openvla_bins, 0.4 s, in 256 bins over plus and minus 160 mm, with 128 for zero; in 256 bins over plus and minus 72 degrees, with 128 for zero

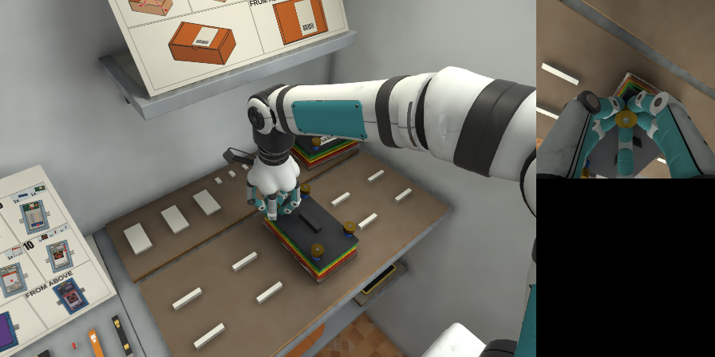R 12 63 709, 1 71 71, 97 -18 16, 19, tips 0 -16 146, 16 -4 146, 12 13 146, -10 14 146, -16 -6 146. Base. Camera 648, -1 -71 -70

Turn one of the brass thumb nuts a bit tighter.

128 128 128 128 141 141 6 128 128 128 128 127 128 127 129 127 130 128 127 128 128 128 128 128 128
